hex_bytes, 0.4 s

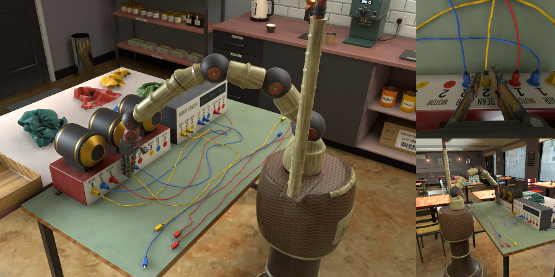R -338 1065 1494, -14 98 11, -55 1 -83, 25. Base. Camera 1135, 1 51 86, 100 -1 0

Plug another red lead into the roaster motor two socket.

86380673E7FE8067E3D06800800800
